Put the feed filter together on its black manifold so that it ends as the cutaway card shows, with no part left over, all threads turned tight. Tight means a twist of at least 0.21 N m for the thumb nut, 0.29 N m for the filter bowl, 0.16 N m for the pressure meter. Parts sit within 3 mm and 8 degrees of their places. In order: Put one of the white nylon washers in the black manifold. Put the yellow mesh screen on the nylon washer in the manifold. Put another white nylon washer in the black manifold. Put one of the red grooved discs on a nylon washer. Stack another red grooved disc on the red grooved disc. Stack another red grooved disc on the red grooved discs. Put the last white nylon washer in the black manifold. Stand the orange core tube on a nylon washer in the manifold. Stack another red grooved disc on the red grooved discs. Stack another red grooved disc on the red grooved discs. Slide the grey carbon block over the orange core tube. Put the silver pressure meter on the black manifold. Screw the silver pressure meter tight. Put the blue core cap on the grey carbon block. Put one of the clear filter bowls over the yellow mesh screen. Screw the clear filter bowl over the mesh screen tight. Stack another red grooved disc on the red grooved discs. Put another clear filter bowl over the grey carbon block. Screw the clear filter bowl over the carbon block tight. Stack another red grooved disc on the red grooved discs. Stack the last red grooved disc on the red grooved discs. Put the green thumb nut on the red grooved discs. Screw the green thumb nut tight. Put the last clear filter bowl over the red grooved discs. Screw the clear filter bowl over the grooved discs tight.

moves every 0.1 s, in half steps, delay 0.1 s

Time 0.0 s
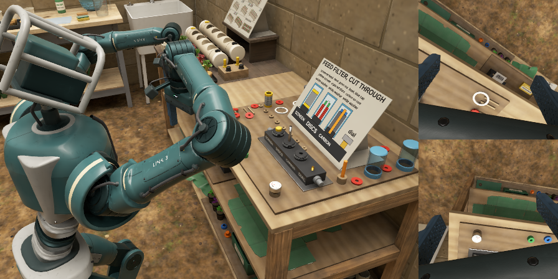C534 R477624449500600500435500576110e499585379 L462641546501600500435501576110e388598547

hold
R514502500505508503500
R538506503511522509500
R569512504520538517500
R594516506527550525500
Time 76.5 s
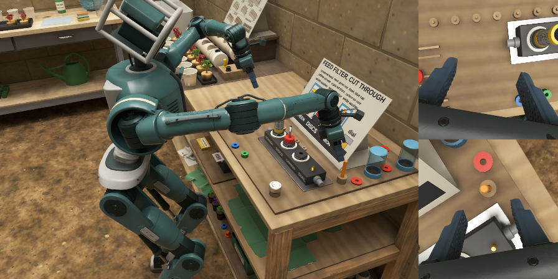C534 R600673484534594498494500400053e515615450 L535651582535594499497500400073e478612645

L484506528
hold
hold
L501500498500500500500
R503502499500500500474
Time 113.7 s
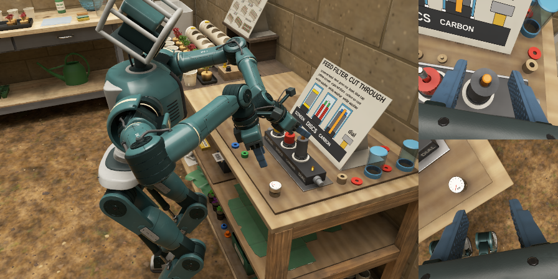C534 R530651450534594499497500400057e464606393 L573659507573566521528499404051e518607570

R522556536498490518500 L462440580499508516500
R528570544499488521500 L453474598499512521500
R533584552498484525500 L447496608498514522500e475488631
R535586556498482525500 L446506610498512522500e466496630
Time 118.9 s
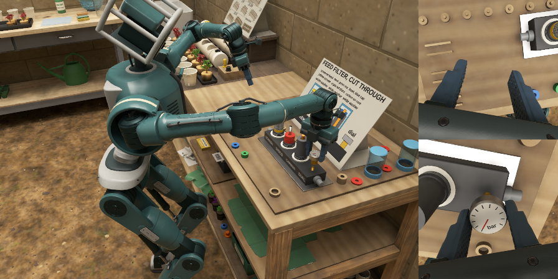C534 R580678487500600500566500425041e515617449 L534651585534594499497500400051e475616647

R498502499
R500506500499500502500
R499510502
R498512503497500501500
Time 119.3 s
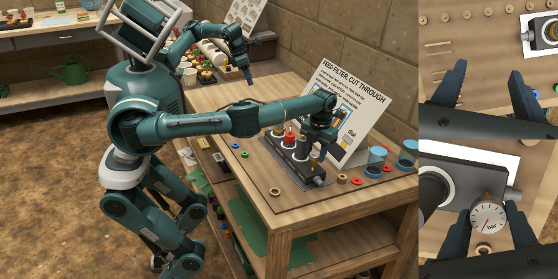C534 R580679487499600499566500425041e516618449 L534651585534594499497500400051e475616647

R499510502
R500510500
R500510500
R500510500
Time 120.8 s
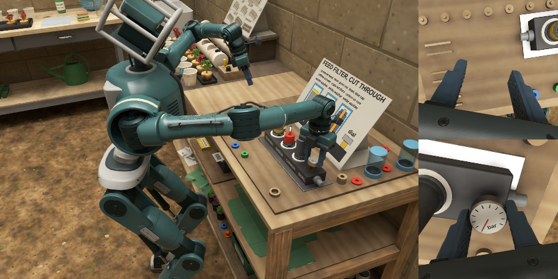C534 R580684487499600498566499425041e516620450 L534651585534594499497500400051e475616647

R500504500500596500500
R500504500500618500500
R500504500500620500500
R500504500500618500500
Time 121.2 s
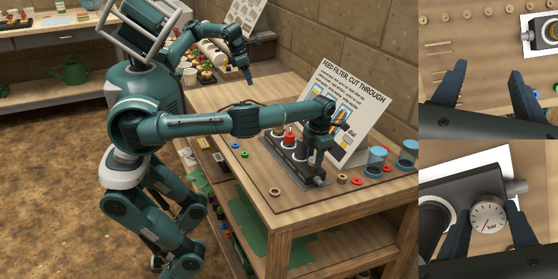C534 R580684488499600499497499400041e516619451 L534651585534594499497500400051e475616647

R500504500500618500500
R498504499502620501500
R498504499502620501500e499486502
R498504499502620501500
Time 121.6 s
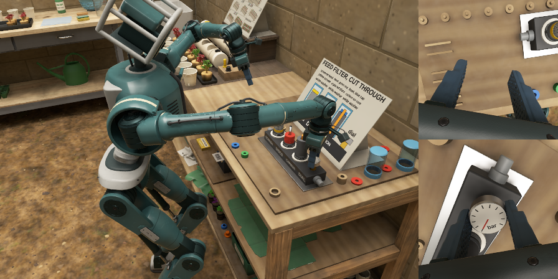C534 R580684488499600501430500428041e516617451 L534652585534594499497500400051e475616647

R498504499499620502500
R498504499501622503500
R497504498502622501500
R498504496501618503500
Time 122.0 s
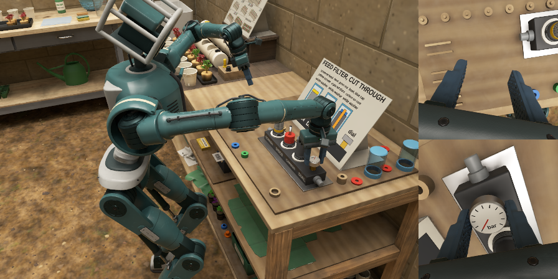C534 R580684488501600502400500507041e515614451 L534651585534594499497500400051e475616647

R497504498501612503500
R497504498499574502500
hold
hold
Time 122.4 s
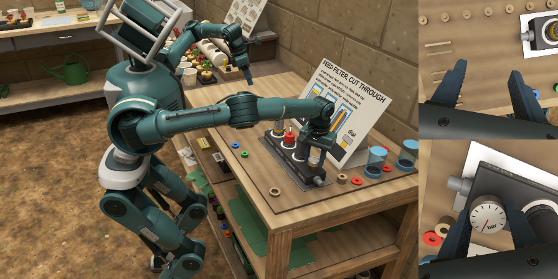C534 R580684488502600502423500564041e515612452 L534651585534594499497500400051e475616647

hold
R500500500500500500500
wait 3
R500500500500500500510
hold
hold
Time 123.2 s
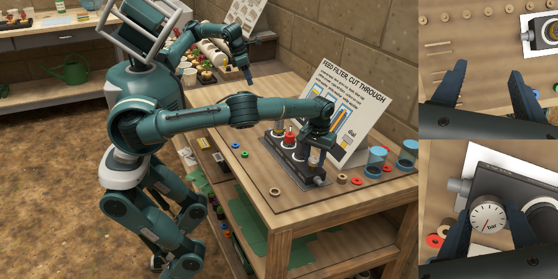C534 R580684488502600502424500565047e515612452 L534651585534594499497500400051e475616647

hold
R498500499499482502500
R497502498499438502500
R497504498500400500500
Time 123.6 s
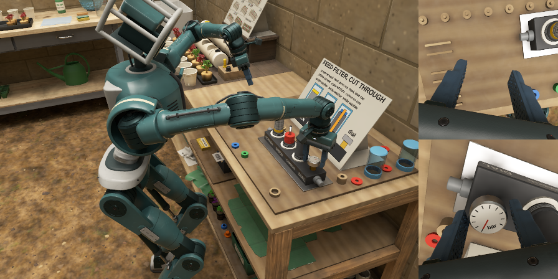C534 R580684488501600502417500556051e515613452 L534651585534594499497500400051e475616647

R498502499500384500500
R498500499500378500500
R500500500500378500500
R500500500500380500500
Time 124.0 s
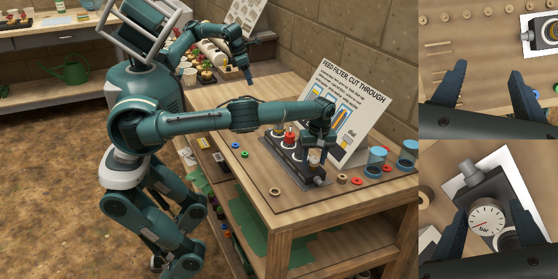C534 R580685488499600502403500476051e516616450 L534651585534594499497500400051e475616647

R500502500500380500500
R500500500498378499500
R500500500500378500500
R500500500500378500500
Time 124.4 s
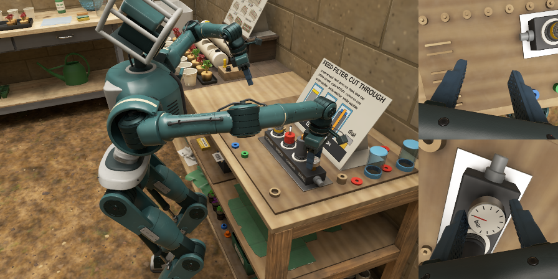C534 R579685488498600500457499410051e516619451 L534651585534594499497500400051e475616647

R503500499501380498500
R500500500501380498500e501498498
R500500500500378500500
R500498500498378499500
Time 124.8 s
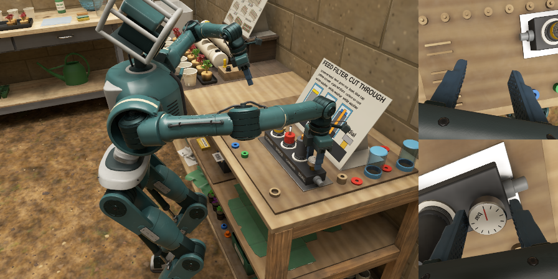C534 R580685487499600498551499414051e516620450 L534651585534594499497500400051e475616647

R500500500500378500500
R501500498500380500500
R501500498500378500500
R502500501500378500500
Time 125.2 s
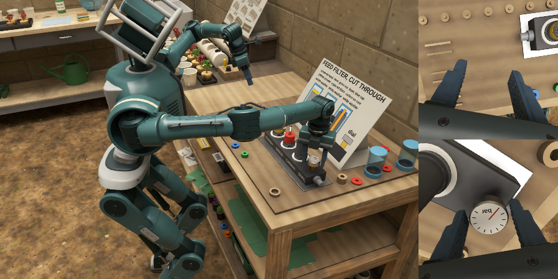C534 R580685487501600498596499474051e516621449 L534651585534594499497500400051e475616647

R502500501500380500500
R502500501501378498500
R500500500500378500500
R500500500498380499500
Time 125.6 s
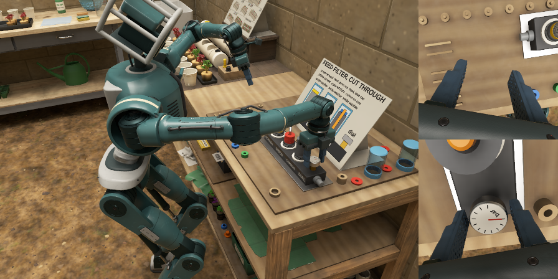C534 R580685487502600499575499566051e516623447 L534651585534594499497500400051e475616647

R500500500498380499500
R500500500500380500500e497502493
R500500500500380500500
R501500503500396500500
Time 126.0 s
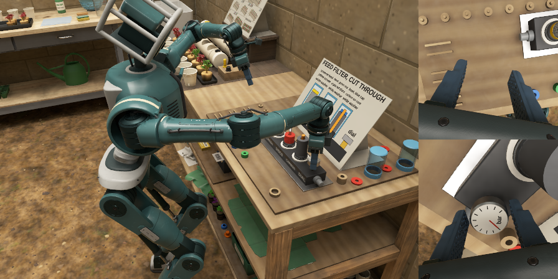C534 R580685487502600501509499600051e516624446 L534651585534594499497500400051e475616647

R499500502500442500500
R500500500
hold
hold
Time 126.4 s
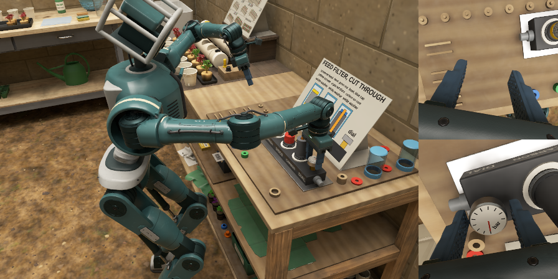C534 R580685488502600502472499596051e516624446 L534651585534594499497500400051e475616647

R499500502500500500484
hold
R500500500
hold
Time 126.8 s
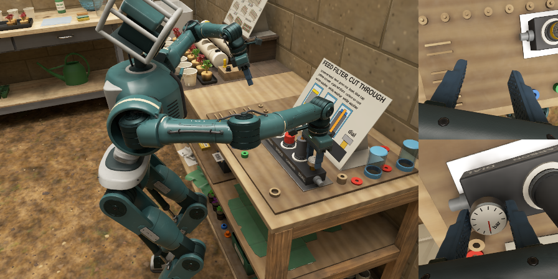C534 R580685488502600502472499596041e516624446 L534651585534594499497500400051e475616647

hold
R500500500500500500493
R500500500500500500504
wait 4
R500500500500548500500
R500500500500598500500
R501500498500618500500
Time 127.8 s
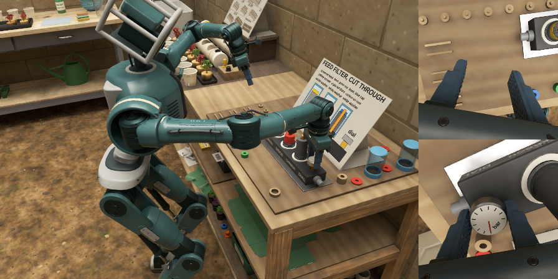C534 R580685488503600501506499600041e516624446 L534651585534594499497500400051e475616647

R501500498500618500500e500488507
R501500498502622501500
R501502498502622501500
R499502497500622500500
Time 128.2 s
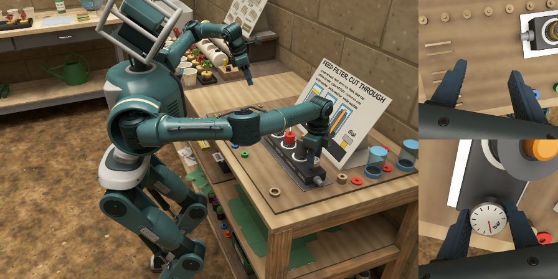C534 R580685488502600499580499560041e516622447 L534651585534594499497500400051e475616647

R499502497500620500500
R499502497500620500500
R499502497500620500500
R498502496502622501500e502488508
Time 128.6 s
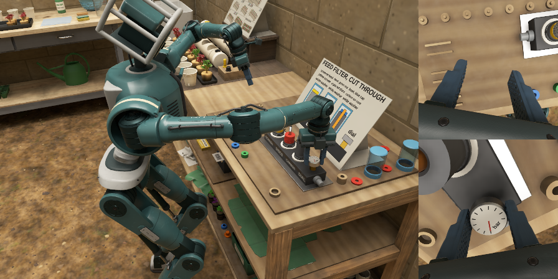C534 R580685488501600498597499478041e516622449 L534651585534594499497500400051e475616647

R497502498502620501500
R497502498500620500500
R497502498501620503500
R497502498501620503500
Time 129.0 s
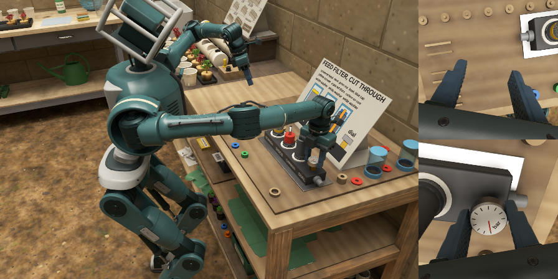C534 R580685488500600498546499411041e516620450 L534652585534594499497500400051e475616647

R497502498501620503500
R497502498502622501500
R496502500502620501500
R496502500502620501500
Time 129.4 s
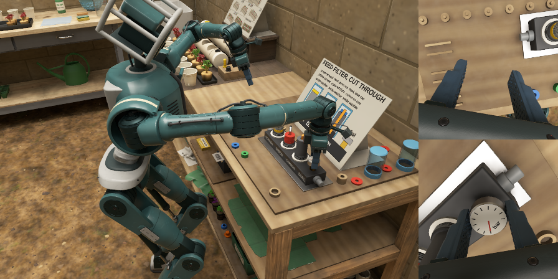C534 R580685488499600500461500408041e516619451 L534652585534594499497500400051e475616647

R496502500502620501500
R496502500502620501500
R497502501502620501500
R497502501502620501500e500484504
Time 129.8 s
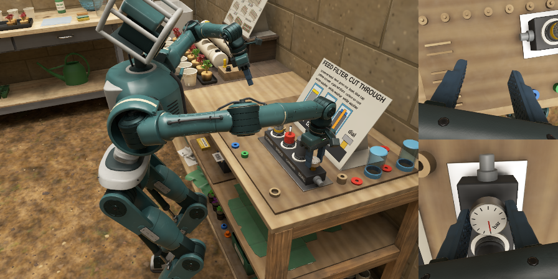C534 R580685488500600501405500470041e516617450 L534652585534594499497500400051e475616647

R497502501502620501500
R497502501502620501500
R497502501502612501500
R497502501502572501500
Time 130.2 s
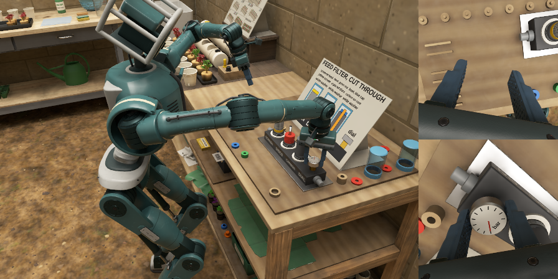C534 R580685488502600502414500552041e515613451 L534652585534594499497500400051e475616647

hold
hold
hold
R497502501502500501510
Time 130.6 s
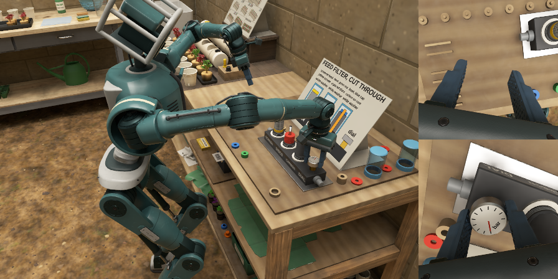C534 R580685488502600502422500562041e515613451 L534651585534594499497500400051e475616647

hold
hold
R500500500
R500500500500472500500
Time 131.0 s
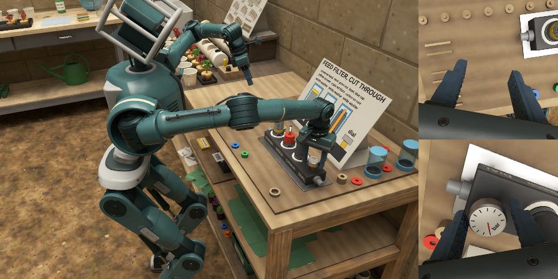C534 R580685488501600503422500562051e515613451 L534651585534594499497500400051e475616647

R500500500500426500500
R500500500500392500500
R500500500498380499500
R500500500498380499500
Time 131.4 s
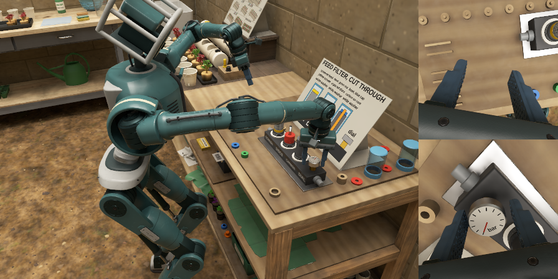C534 R580685488500600502400500501051e515616450 L534651585534594499497500400051e475616647

R500500500500380500500
R500500500500380500500
R501500498500380500500
R500500500500380500500
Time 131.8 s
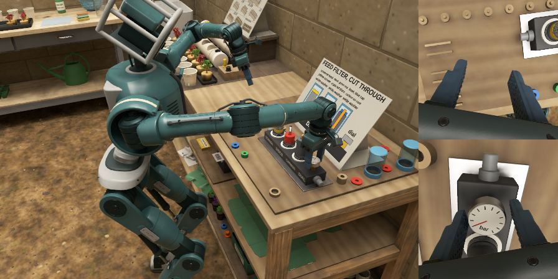C534 R580685487498600501444499417051e516619450 L534651585534594499497500400051e475616647

R500500500500378500500e501504503
R500500500501380498500
R500500500501380498500
R500500500500378500500
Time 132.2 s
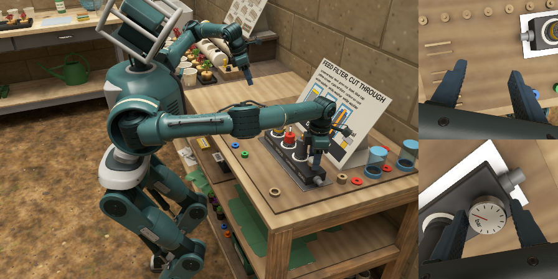C534 R580685487499600499527499404051e516620450 L534651585534594499497500400051e475616647

R500500500498378499500
R500500500498380499500
R501500498500382500500
R503500499500380500500
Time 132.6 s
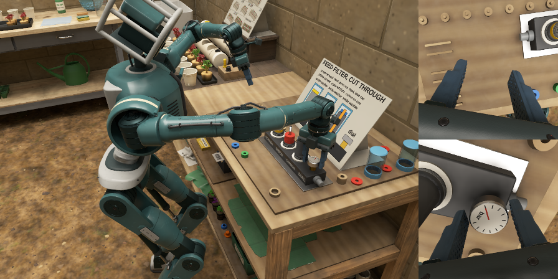C534 R579685487500600497586499449051e516621449 L534651585534594499497500400051e475616647

R503500499500378500500
R502500501500380500500e495498492
R500500500500380500500
R500500500500380500500
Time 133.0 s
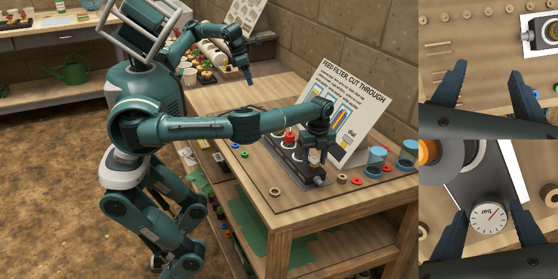C534 R580685487502600498590499544051e516622448 L534652585534594499497500400051e475616647

R500500500500380500500
R499500502500380500500
R499500502500380500500
R500500500498378499500
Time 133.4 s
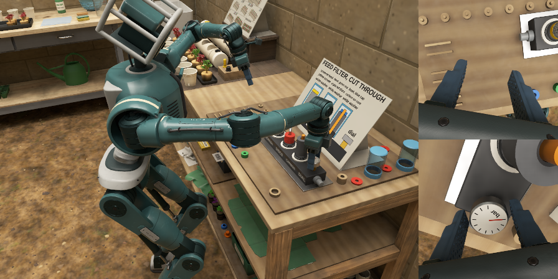C534 R580685488502600501524499597051e516624446 L534651585534594499497500400051e475616647

R502500501498380499500
R502500501500406500500
R500500500500452500500
hold
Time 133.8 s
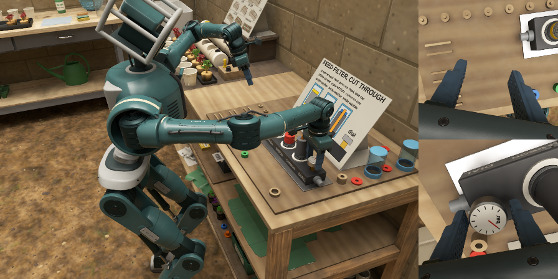C534 R580685488502600501471499596051e516625446 L534651585534594499497500400051e475616647

hold
hold
R500500500500502500483
hold
hold
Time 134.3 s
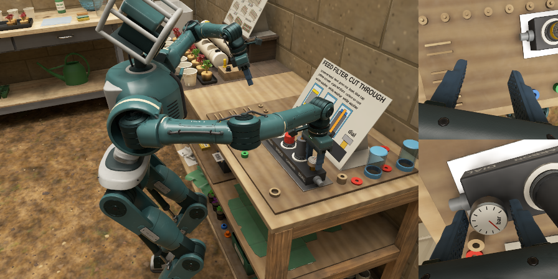C534 R580685488502600501471499596044e516625445 L534651585534594499497500400051e475616647

hold
hold
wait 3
R500500500500548500500
R500500500500596500500e500486504
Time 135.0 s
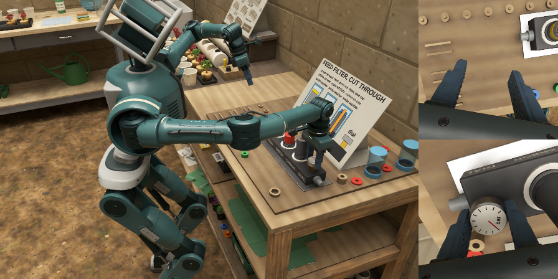C534 R580685488502600501474499597041e516625446 L534651585534594499497500400051e475616647

R500500500502618501500
R501500498502620501500
R501500498502620501500
R501500498502622501500
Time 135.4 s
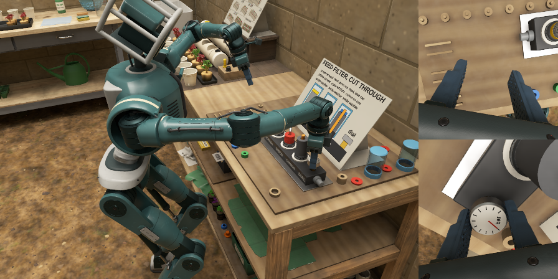C534 R580685488503600499564499577041e516623447 L534651585534594499497500400051e475616647

R499500497502620501500
R499500497501622498500
R499500497500620500500
R499500497500620500500
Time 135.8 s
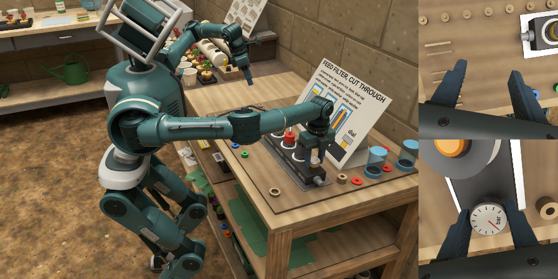C534 R580685488501600498599499512041e516622449 L534652585534594499497500400051e475616647

R499502497500622500500e497490505
R497502498500620500500
R497502498500622500500
R497502498500622500500
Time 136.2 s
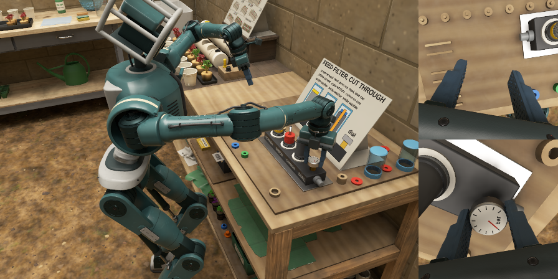C534 R580685488500600498573499432041e516620450 L534652585534594499497500400051e475616647

R497502498500620500500
R497502498500622500500
R497502498502620501500
R496502500502622501500
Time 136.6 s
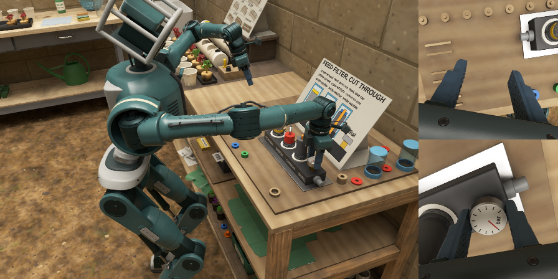C534 R580685488499600500484499401041e516620450 L534652585534594499497500400051e475616647

R496502500501622503500e498486503
R496502500501622503500
R496502500502620501500
R497502501502620501500
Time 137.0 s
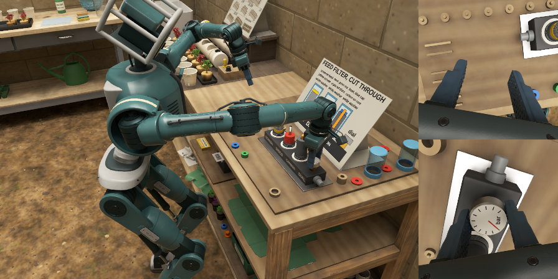C534 R580685488499600501420500441041e516617451 L534652585534594499497500400051e475616647

R497502501502620501500
R497502501502620501500
R497502501502620501500
R497502501502612501500
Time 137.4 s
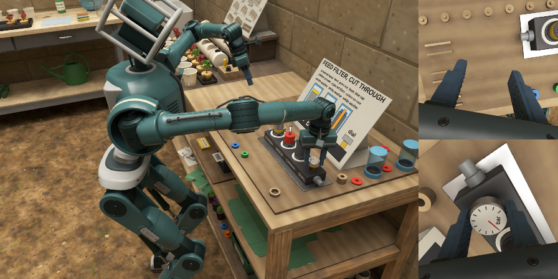C534 R580685488501600502403500523041e515615451 L534651585534594499497500400051e475616647

R497502501501572503500
R497502501502528501500
hold
hold
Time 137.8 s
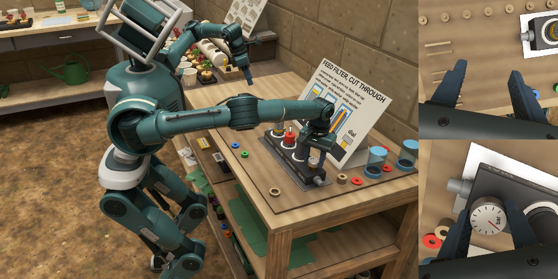C534 R580685488502600502421500561041e515613451 L534651585534594499497500400051e475616647

R498502499499500502510
hold
hold
hold
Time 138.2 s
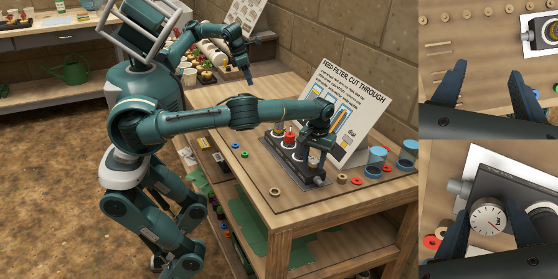C534 R580685488501600502421500562050e515614451 L534651585534594499497500400051e475616647

R500500500502492501500
R499500502502452501500
R500500500500408500500
R500500500499384497500
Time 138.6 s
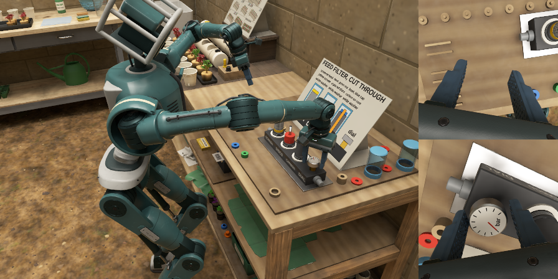C534 R580686488500600502409499542050e515615451 L534651585534594499497500400051e475616647

R500500500501380498500
R499500502500380500500
R500500500498380499500
R500498500498380499500
